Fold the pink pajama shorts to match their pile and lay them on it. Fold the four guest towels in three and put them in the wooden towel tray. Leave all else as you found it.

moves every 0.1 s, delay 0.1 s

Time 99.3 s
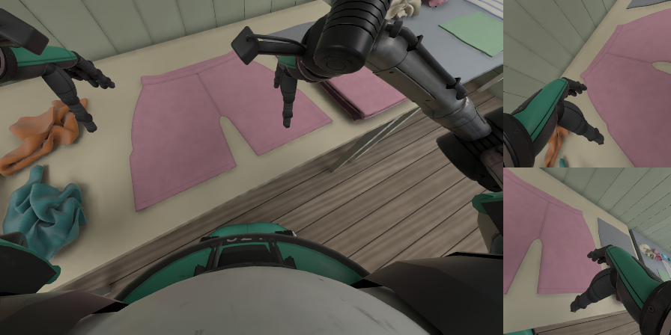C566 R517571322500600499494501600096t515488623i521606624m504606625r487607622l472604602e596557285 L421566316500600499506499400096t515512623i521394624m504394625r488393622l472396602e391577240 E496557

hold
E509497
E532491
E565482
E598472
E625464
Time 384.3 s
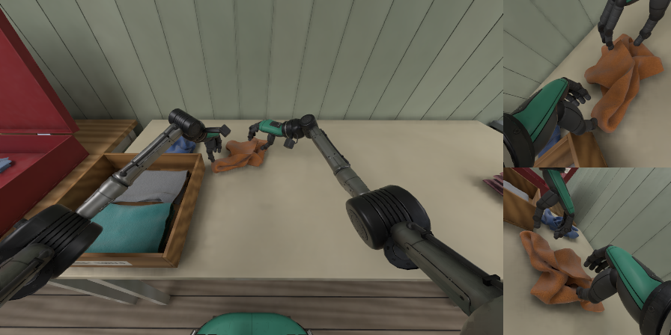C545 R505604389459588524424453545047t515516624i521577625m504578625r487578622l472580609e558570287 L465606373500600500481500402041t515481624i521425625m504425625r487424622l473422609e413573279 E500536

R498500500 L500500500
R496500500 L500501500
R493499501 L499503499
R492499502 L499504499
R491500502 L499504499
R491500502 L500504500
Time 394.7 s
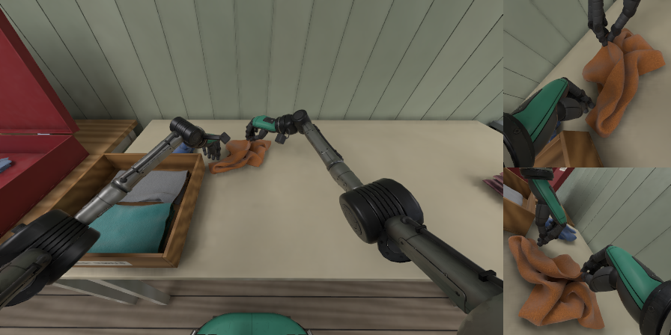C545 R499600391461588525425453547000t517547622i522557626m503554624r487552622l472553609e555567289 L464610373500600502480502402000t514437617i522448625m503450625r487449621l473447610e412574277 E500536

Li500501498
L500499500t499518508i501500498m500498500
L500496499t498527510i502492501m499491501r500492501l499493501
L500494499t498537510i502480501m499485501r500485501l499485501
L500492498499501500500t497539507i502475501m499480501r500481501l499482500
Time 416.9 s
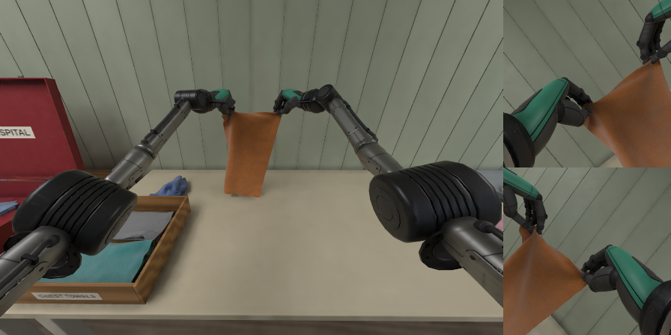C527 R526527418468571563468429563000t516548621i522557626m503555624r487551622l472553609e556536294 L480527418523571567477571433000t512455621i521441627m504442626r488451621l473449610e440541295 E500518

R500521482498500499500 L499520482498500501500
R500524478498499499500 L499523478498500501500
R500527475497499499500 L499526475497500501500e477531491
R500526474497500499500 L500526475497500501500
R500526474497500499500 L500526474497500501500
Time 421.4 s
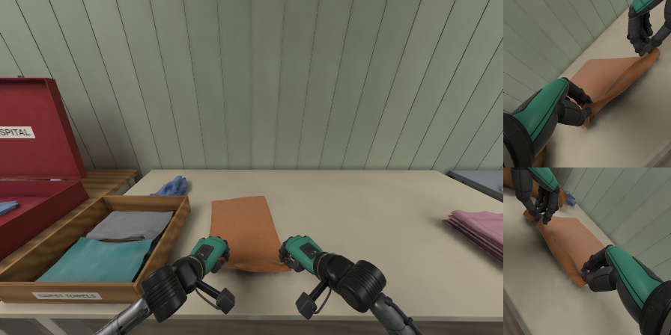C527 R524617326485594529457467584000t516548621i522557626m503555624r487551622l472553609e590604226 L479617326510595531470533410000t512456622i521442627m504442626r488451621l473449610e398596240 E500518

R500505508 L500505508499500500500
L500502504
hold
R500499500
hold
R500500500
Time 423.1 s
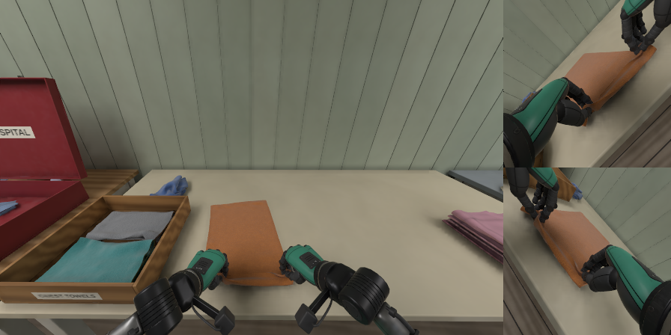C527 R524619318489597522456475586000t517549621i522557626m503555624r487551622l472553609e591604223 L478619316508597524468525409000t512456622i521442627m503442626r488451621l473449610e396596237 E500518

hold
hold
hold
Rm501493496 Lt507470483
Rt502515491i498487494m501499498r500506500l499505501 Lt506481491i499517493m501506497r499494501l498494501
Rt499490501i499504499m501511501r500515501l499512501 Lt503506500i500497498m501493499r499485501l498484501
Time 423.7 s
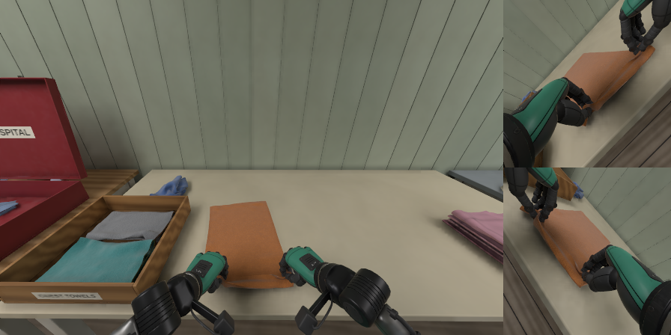C527 R524619317489597521455476586000t517549621i522558626m503555624r487551622l472554609e591604223 L478619315508597523468524408000t512456622i521442627m503442626r488451621l473449610e395595236 E500518

Rt498472503i499515499m501514501r500518500l500520500 Lt503523503i500484500m501487499r500477500l500476500
Rt499469504i499516500m501517502r500518499l501515500 Lt503526503i500484499m500485500l501483499
Rt499476502i499513500m500513501r500511499l501509499 Lt501522502i500487499m500488500r501488499l501491499
Rt500486500i500505500m500506500l501505499 Lt500508500i500496499m500495500l501496499
Rt500490500m500502500 Lt500501500
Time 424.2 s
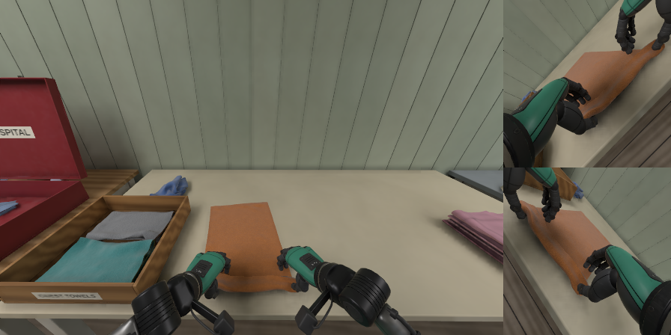C527 R524619317489597521455476586038t515521624i521575625m504574625r487574622l472574610e591604223 L478619315508597523468524408041t515482625i521425625m504426625r488426621l472425610e395595236 E500518

Ri500499500 Li500501500
Rl500501500
Rt500496501
hold
Rt500497501
Rt500498501
hold
Rt500498501
Rt500499501
hold
R500500499 L500499500
R500493497t500499500 L500491497
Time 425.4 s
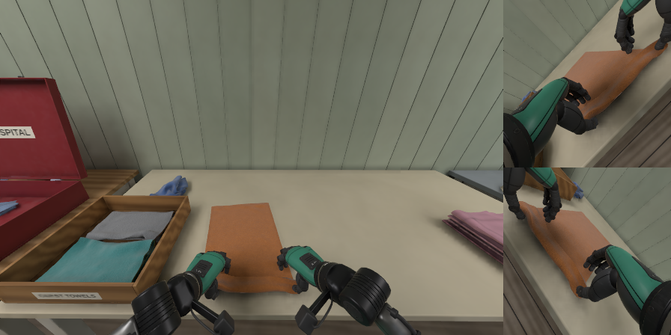C527 R524619317489597521455476586042t515518625i521574625m504575625r487575622l472577609e591604224 L478619315508597523468524408040t515481625i521426625m504425625r488425621l473423609e395595236 E500518

R500485495t500496499i500503500m500502500r500503500l500503500 L500483495t500503500i500497500m500497500r500497500l500497500
R500477495500501500500t500490499i500508500m500508500r500508500l501505500 L499476495500499500500t500508500i500492500m500492500r500492500l500492500
R500473497t500491499i500510500m500510500r500510500l501508500 L499473497499498500500t500510500i500490500m500490500r500490500l500492500
R501473502499503501500t500494500i500508500r500508500 L497473502498496499500
R502475508498504501500 L494476507498495499500i500496500l500497500
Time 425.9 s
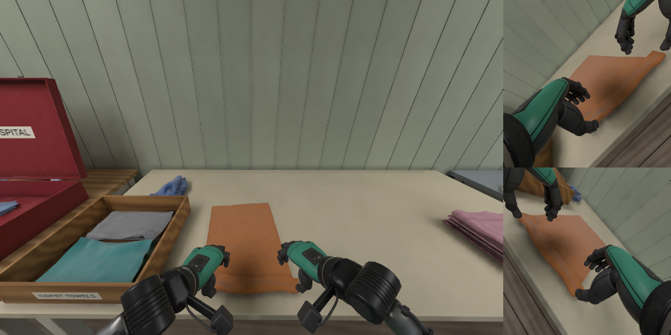C527 R524610315489597521456476587056t515510624i521581625m504582625r487582622l473582609e591603226 L478610313508597523470524408054t515488625i521419625m504418625r488418621l473416609e396595239 E500518

R504477514497505501500l500502500 L489478513498494499500l500498500
R505479519497505501500 L485479518497494498500l500498500
R507482525497504501500l499502500 L481481523497494498500
R508483531498504501500 L477483528498494499500
R510486537498505501500 L474487534498493499500
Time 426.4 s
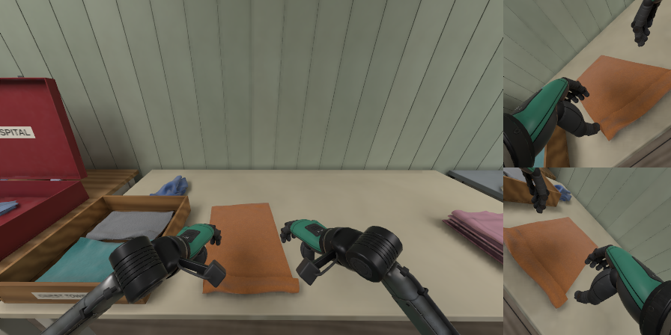C527 R527599323489598517464480591062t515508625i521585625m504585625r487586622l473587609e587603240 L472599320508598519480520404061t515491625i521415625m504415625r488414621l472412609e398594246 E500518

R511490539498505501500 L472490537498494498500
R509494535498504501500 L476493533498495498500
R506496526 L482496525499496499500
R503498514500501501500 L490498513
hold
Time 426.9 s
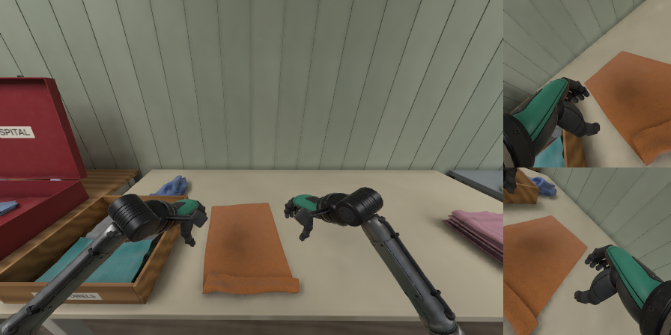C527 R531594341489598514471483594062t515508625i521585625m504585625r487586622l472588609e583599254 L460595337509598516490517402061t515491625i521415625m504415625r488414621l472412609e398590253 E500518

hold
hold
E500502
E500519
E500548
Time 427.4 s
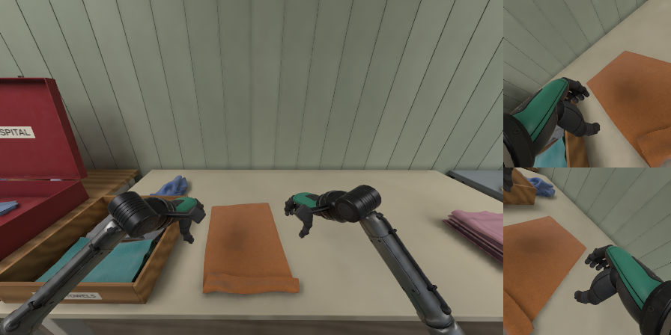C527 R532594342488598514471483594062t515508625i521585625m504585625r487586622l472588609e583599254 L459594338509598516490517402061t515491625i521415625m504415625r488414621l472412609e398590253 E500518

E500578
E500594
E500588
E500561
hold
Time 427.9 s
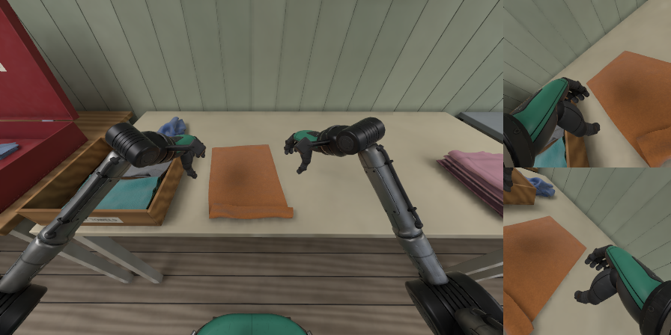C547 R532586345488598515471483594062t515508625i521585625m504585625r487586622l472588609e583591257 L459586341509598516490517402061t515491625i521415625m504415625r488414621l472412609e398582256 E500539

hold
hold
hold
hold
hold
R494500510499501499500 L504500510499500500500
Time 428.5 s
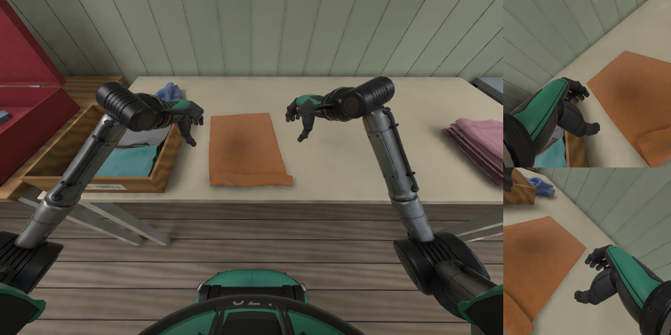C554 R532584347488598514471483594062t515508625i521585625m504585625r487586622l472588609e583588259 L459584343509598516490517402061t515491625i521415625m504415625r488414621l472412609e398580257 E500545

R486501521498501499500 L507501521497499500500
R479504532497501499500 L510504532496499500500
R476507538496501499500 L511508537496499500500
R476510537495502498500 L511511536496498501500
R478512533496502498500 L510513532496498501500
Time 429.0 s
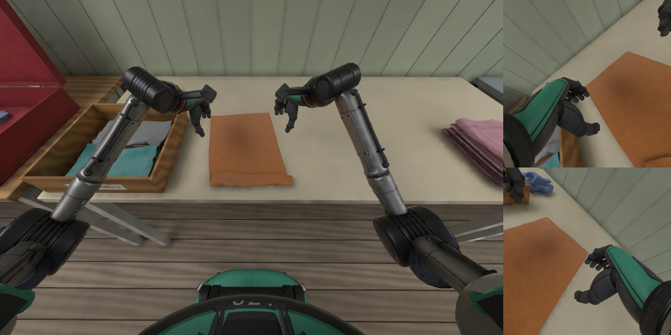C554 R523586360490599509472489595062t515508625i521585625m504585625r487586622l472588609e575585270 L463586356508599510492511401061t515491625i521415625m504415625r488414621l473412609e406579267 E500545

R482515527496502499500 L509515526496498500500
R485518522496502499500 L507518522496498500500
R489520516496502499500e491490511 L505520516495498500500
R493522512497502499500e499490508 L503522511496499500500
R497525507498502499500e501497502 L502524506498499500500
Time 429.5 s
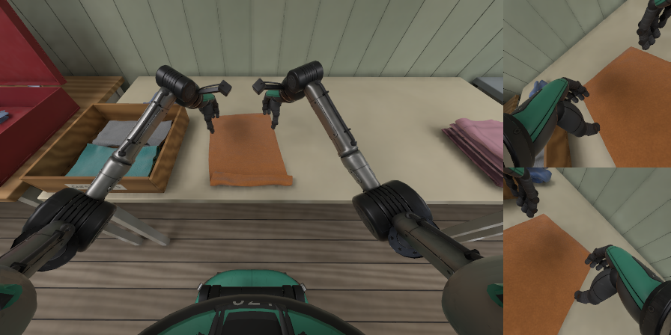C554 R515596372493600500476498597062t515508625i521585625m504585625r487586622l472588609e565578280 L467596368507600501495502400061t515491625i521415625m504415625r488414621l473412609e416577276 E500545

R499527502 L500527502499499500500
R500525499499500500500 L500525500
R500518500500500500500 L500519500500500500500
R500510500 L500511500
hold
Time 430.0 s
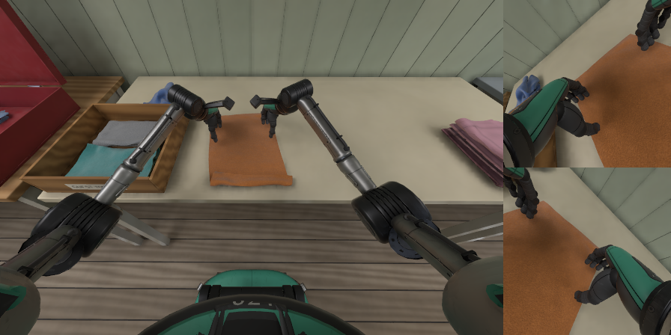C554 R515608374494600498477500597062t515508625i521585625m504585625r487586622l472588609e565579280 L467608369507600499496500400061t515491625i521415625m504415625r488414621l473412609e418580275 E500545

hold
L500499499
R500500500 L500500499
R500504499 L500503500
R499508499 L500507500
R499510499 L500509499
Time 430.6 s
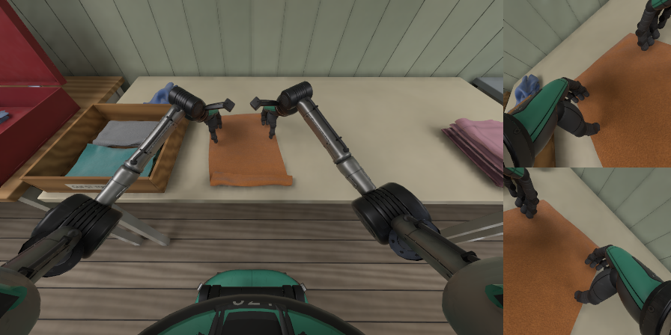C554 R515609374494600499477500597062t515508625i521585625m504585625r487586622l472588609e565579279 L467609369507600500496500400061t515491625i521415625m504415625r488414621l473412609e418580275 E500545

R499509500 L500509499
R500507500 L500507500
R500506499 L500506500
Rt500501500 L500505500
hold
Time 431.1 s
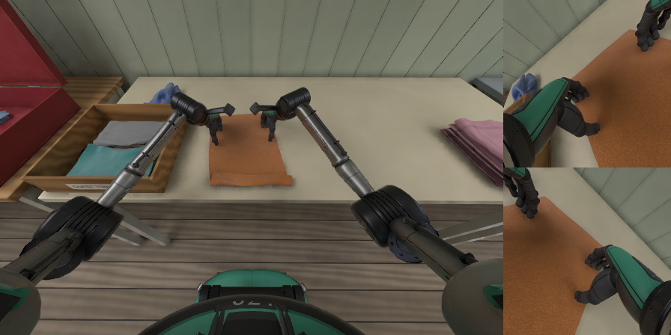C553 R514612374493600499477499597062t515508624i521585625m504585625r487586622l472588609e564580279 L467612369507600500496501400061t515492625i521415625m504415625r488414621l473412609e418581274 E500545

R500505500m500501501 Lt499500500
Rt501501500
L500504500m500499501
Rt501503500i500497500m500498500r500497500l500497500 Lt500498500i500503500m500502501r500503500l500503500
Rt501507500i500496500r500493500l500493500 Lt500489499i500506500m500503500r500506500l500506500
Rt501520499i500490500m500495500 L500504500t501477497i500512499m500506499
R500504500t502531495i500484499m500491499r500495500l500496500 Lt502469494i500515498m500509498r500505500l500504500
Rt502532493i500483498m500489499r500496500l500496500 Lt502478495i500513498m500510499r500506500l500506500
Rt501519495i500487498m500488499r500492500l500492500 Lt500493499i500508499m500508500r500509500l500509500
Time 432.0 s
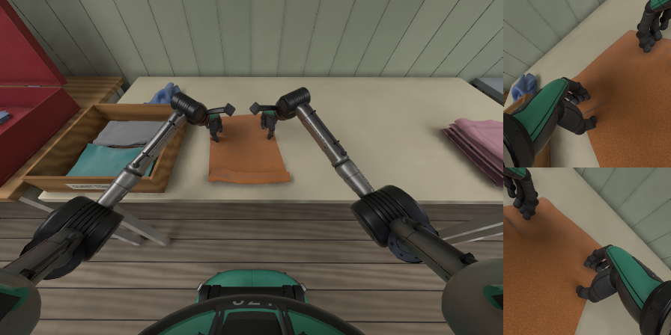C553 R514612374494600499477499597039t516524623i521575625m504581625r487579622l472581609e564580279 L467612369507600500496500400033t516472622i521426624m504420624r488421621l473418609e418581274 E500545

R500504499t500503500m500491500r500489500l500490500 Lt499504502i500503500m500506501r500509500l500509500
Rt499494503i500498500m500494500r500490500l500490500 L499503499t499507503i500501501r500507500l500507500
Rt499492503i500500501m500496501r500492500l500493500 L499504499t499507502i500499501m500503501r500505500l500505500
R501505499t499492503r500495500l500495500 Lt499505502
Rt499493502r500496500 Lt499505502r500503500l500502500
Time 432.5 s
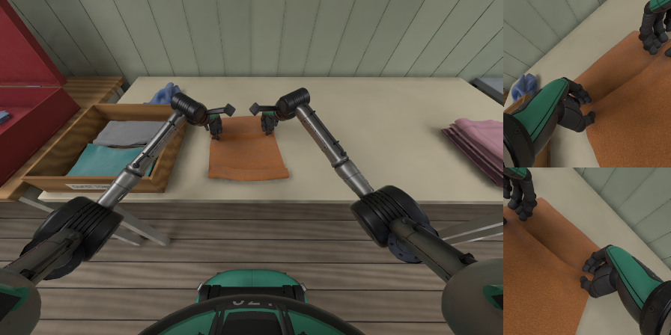C553 R514612374493600500477499597014t516537621i521564624m504569624r487566622l472568609e564580279 L467612369507600501496501400023t516469622i521433624m504428624r488432621l472430609e418581274 E500545

Rt499494502l501497500 Ll500502500
Ri500501501r500498500 Lt499504501i500499501
Rt499493502i500504501m500502501r500502500l500502500 Lt499506501i500497501m500500501r500498500l500498500
Rt499488502i500509501m500506501r500509500l500510500 Lt499510501i500494501m500496501r500492500l500492500
Rt499484502i500512501m500509501r501510500l500513500 Lt499512501i500492501m500494501r500489500l500489500
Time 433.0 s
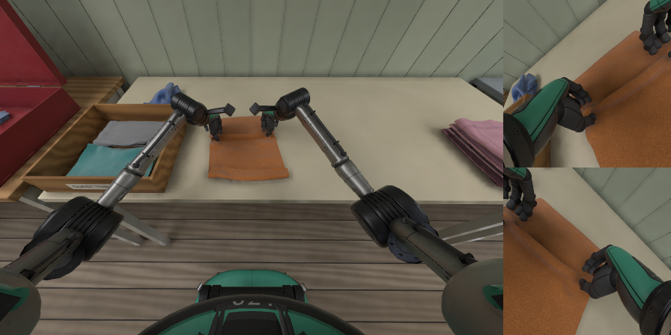C553 R514612374493600500477499597019t516532623i521566625m504568624r487564622l472566609e564580279 L467612369507600501496501400027t516472624i521431625m504429625r488433621l472431609e418581274 E500545

Rt499484501i500510500m500509501r500511500l500512500 Lt500511500i500492500l500491500
Rt499485501i500508500m500508501r500507500 Lt500510501i500494500m500495501
R501505500t499488501i500505500m500506501 Lt500508500i500495499m500495500
Rt500490501i500504500m500505501r500502500 L500504500t500507501
Rt500499500i500499500m500499500r500498500l500498500 Lt500500501i500502500m500500501r500502500l500502500
